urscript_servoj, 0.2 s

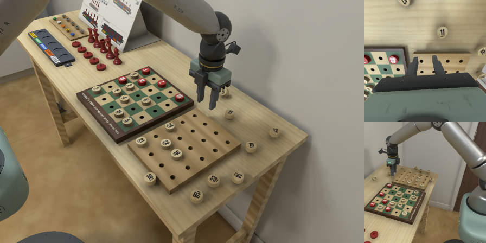R joints 8 46 -6 80 6 54 -21, 639 -127 71, 0 0 -100, 9 -100 0, 37. Torso joints 490. Camera 159 -577 588, 48 56 -68, 78 -63 4
servoj([0.1394, 0.8080, -0.1113, 1.3988, 0.0988, 0.9439, -0.3626])
rq_move(169)
set_torso([0.490])

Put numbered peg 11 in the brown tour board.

servoj([0.1759, 0.9166, -0.1089, 1.1931, 0.0991, 1.0351, -0.3803])
